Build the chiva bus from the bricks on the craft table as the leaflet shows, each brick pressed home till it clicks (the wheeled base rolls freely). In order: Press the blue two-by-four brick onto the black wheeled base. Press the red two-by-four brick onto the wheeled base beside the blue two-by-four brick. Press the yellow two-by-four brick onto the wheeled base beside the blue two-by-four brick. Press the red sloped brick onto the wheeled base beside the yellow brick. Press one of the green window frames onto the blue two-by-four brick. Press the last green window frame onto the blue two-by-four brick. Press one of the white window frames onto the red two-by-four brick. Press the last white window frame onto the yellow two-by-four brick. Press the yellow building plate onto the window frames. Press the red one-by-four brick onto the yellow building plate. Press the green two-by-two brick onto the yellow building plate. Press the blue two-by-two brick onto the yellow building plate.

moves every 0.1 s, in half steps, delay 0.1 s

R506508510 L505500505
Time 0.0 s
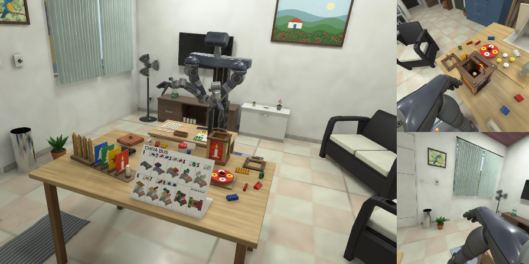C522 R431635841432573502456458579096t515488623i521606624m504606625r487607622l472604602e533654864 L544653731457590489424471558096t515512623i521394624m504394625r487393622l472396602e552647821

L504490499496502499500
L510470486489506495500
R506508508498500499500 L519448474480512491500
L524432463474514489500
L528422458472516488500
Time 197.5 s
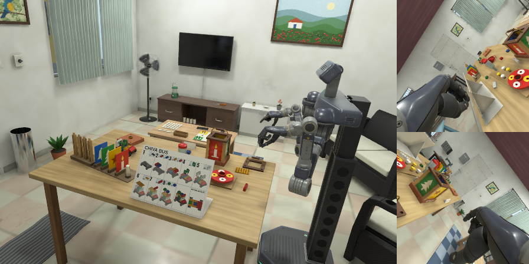C522 R643662732461588527409460499055t515499624i515594626m506544574r490540566l478539559e699687678 L588627554452588500575541448000t515458623i524449625m506450625r490458561l478460554e635667530

B537543480
B533539482
B527533485
B521525489
B514516492
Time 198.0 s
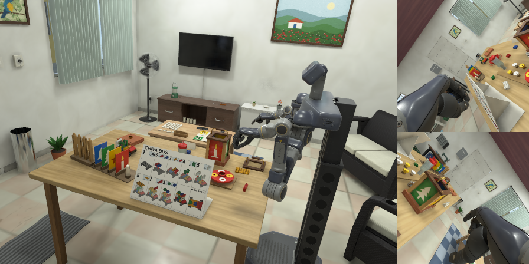C522 R626661719463588530409460506055t515499624i515594626m506544574r490540566l478539559e678687662 L558627546453588504571541442000t515458623i524449625m506450625r490458561l478460554e603667519

B507508496
hold
hold
hold
hold
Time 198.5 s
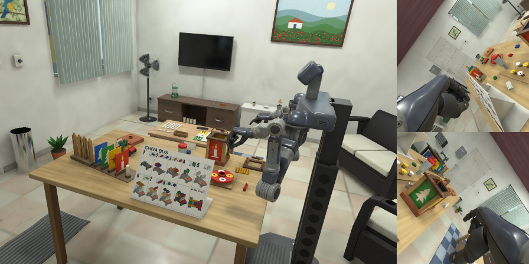C522 R623662718463588530409459507055t515499624i515594626m506544574r490540566l478539559e673687659 L553627546452588505570541441000t515458623i524449625m506450625r490458561l478460554e597667517

hold
hold
hold
hold
Lt500497500i500501500
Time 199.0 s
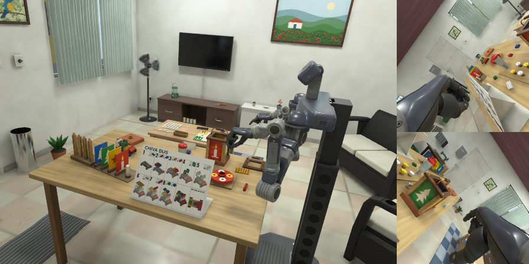C522 R622662717463588530409460507055t515499624i515594626m506544574r490540566l478539559e673687659 L552627546453588505570541441000t515458623i524449625m506450625r490458561l478460554e597667518

Lt499505502i501491503m500505495
Lt499520504i500474504m499512481r500501501l501500501
Lt498540502i496458501m499511463r500501503
Lt498540500i493461498m500503458r500502503l500500503
Lt501533497i492469495m501495470r500501503
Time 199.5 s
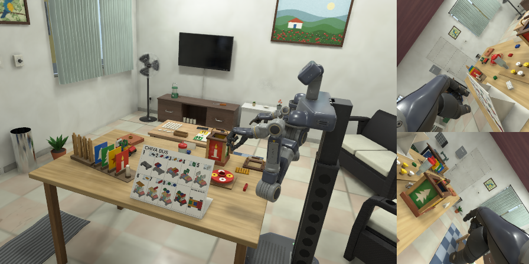C522 R623662718463588530409460507055t515499624i515594626m506544574r490540566l478539559e673687659 L552627546453588505570541441016t514476627i524428629m505462605r490459562l479460555e597667518

Lt501521496i494481495
Lm501497495r500500502l500500502
hold
hold
L500508525501500496500t500495501i500505501r500499501l501501501e507502496
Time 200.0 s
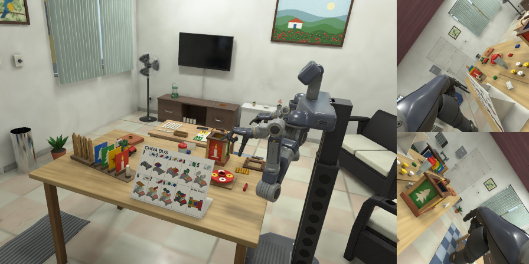C522 R623662718463588530409460507055t515499624i515594626m506544574r490540566l478539559e673687659 L552627546453588505570541441071t515511623i515395624m506456574r490460565l478460558e597667518

L494518552502502492500t500492501i500505501e515502490
R502500501 L491526574503502490500i500505501e516498488
L491532591505502489500t500495501i500505501e508492484
L491536597507502489500t500491502i500511502m500500498r500500498l500500498e495494497
L489536596507504489500t500499500i500502500m499500500r499500500l500501500e476502519
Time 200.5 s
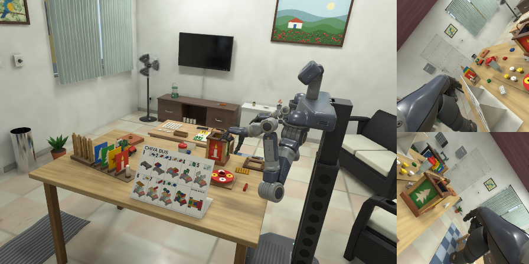C522 R623662718463588530409460507055t515499624i515594626m506544574r490540566l478539559e673687659 L550633561460591507572536441060t515504624i515401625m506456574r490460566l479461560e599666515

L489536596506504491500t500502499m500500501e471510538
L489536596508502494500i500495499m500500501r500500501l500500501e476516545
L491534597509502496500
L491534597511504499500
L489536596511504499500
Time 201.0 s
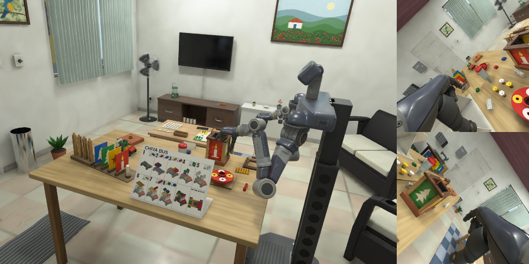C522 R622662718463588530409460507055t515499624i515594626m506544574r490540566l478539559e673687659 L548644588468594514574534442059t515504624i515403625m506456574r490460566l479461559e593669524

L490536594511504499500e502526556
L490536594509502496500
L490536594509502496500
L489536596509504496500
L487536596508504494500
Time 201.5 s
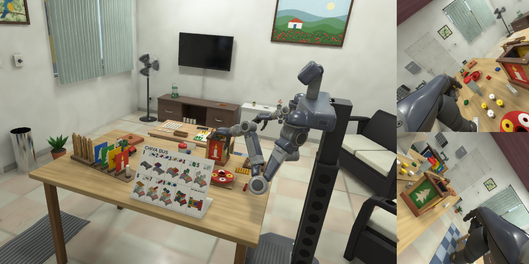C522 R623662718463588530409460507055t515499624i515594626m506544574r490540566l478539559e673687659 L545654616471593523573536442060t515504624i515403625m506456574r490460566l479461559e591674538

L488536594507502489500
L487536596506504485500
L485534595504504478500e455472546
L483536595502504476500e454466550
L484542591503504474500e463472552
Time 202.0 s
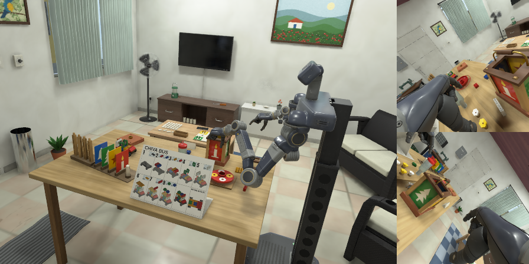C522 R623662718463588530409460507055t515499624i515594626m506544574r490540566l478539559e673687659 L542665643485595528575529441060t515504624i515403625m506456574r490460566l479461559e583671551

L486552583503504472500
L487568567503506472500
L487584550503506474500
L490594529505504474500
L493598511504504476500
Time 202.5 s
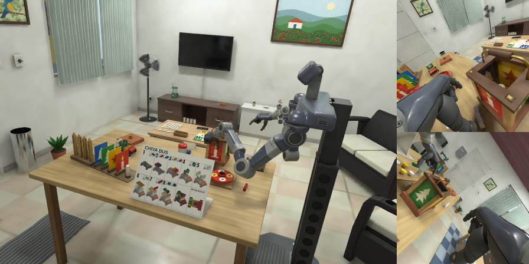C522 R623662718463588530409460507055t515499624i515594626m506544574r490540566l478539559e673687659 L539682664511595528577510437060t515504624i515403625m506456574r490460566l479461559e577666564

L494586500505502483500
L497566497505500489500
L499540496503500495500e505504495
L501520496
L501506498500500500500
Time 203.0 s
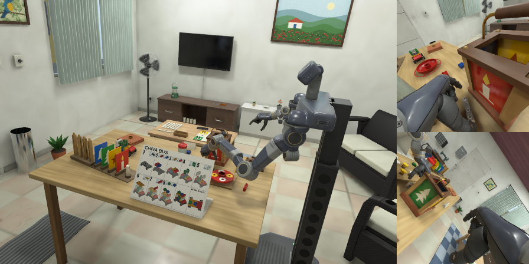C522 R623662718463588530409460507055t515499624i515594626m506544574r490540566l478539559e673687659 L539703666526592531576500436060t515504624i515403625m506456574r490460566l479461559e581670564

hold
hold
L501498498
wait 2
L499498496
hold
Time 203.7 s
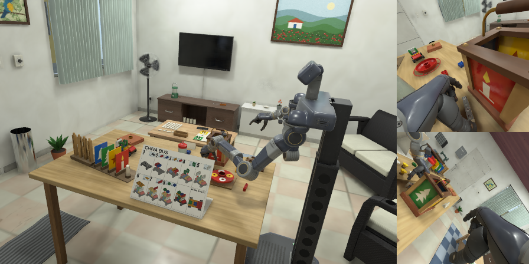C522 R623662718463588530409460507055t515499624i515594626m506544574r490540566l478539559e673687659 L539704666526592530576500436060t515504624i515403625m506456574r490460566l479461559e581669564

L501498498
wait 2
L503514497500504500500t500495501i500503501
L503530495500506500500t500491501i500507501m500500498r500500498l500500499
L501536496t500496500i500502500m500501500r500500499l501500500
L501534498t500493501i500506501m500500499r500500498l500500499
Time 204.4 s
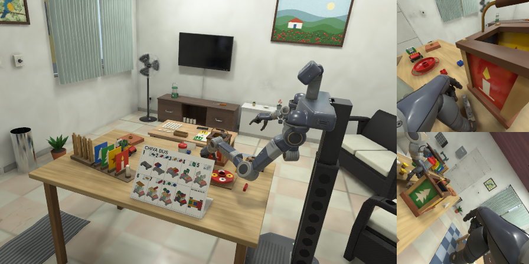C522 R623662718463588530409460507055t515499624i515594626m506544574r490540566l478539559e673687659 L539707665526592530575500434054t515500625i515405626m506456574r490460566l479461559e582670564

L502530499t500504500i500497499m500500501r500500501l500500501
L502522499
L502512499
hold
hold
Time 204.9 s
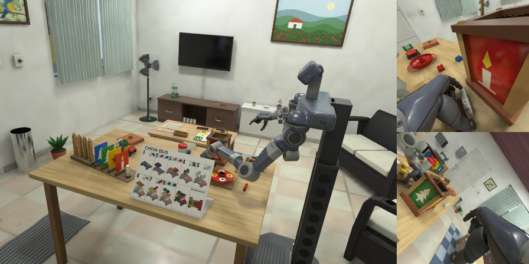C522 R623662718463588530409460507055t515499624i515594626m506544574r490540566l478539559e673687659 L539715665527592530575500434055t515501625i515405625m506456574r490460566l479461560e584671564

L501498498
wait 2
Lt500497500i500505500
hold
Li500505500
Lt500497499i500505500
Li500505500
Lt500497500i500505500
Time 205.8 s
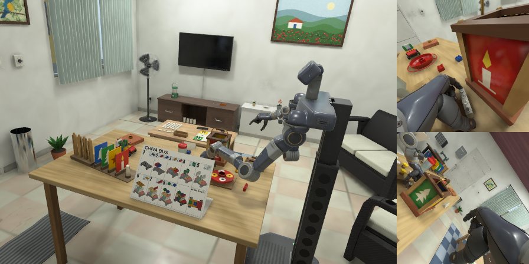C522 R623662718463588530409460507055t515499624i515594626m506544574r490540566l478539559e673687659 L539715665526592530575500434049t515498625i515411625m506456574r490460566l479461560e584671564

Lt500495500i500505500
Lt500494500i500505500
Li500505500
Lt500498500i500503500
Lt500490500i500511499m500500498r500500498l500500498
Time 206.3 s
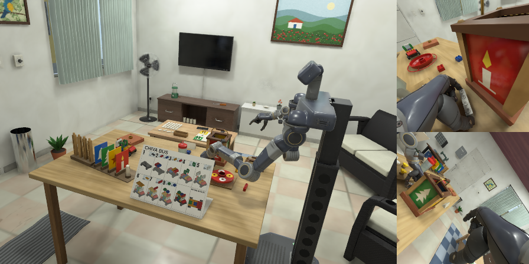C522 R623662718463588530409460507055t515499624i515594626m506544574r490540566l478539559e673687659 L539715665526592530575500434041t515493624i515417625m506456574r490460566l479461560e584671564

Lt501482499i502518498m500500497r500500497l501500497
L501492498t501479498i502520497m500500497
L501480498t501478498i502521497m500500497r500500497l501499497
L501464498m500500497r500500497
L502448499i502522497m500500497l500500498
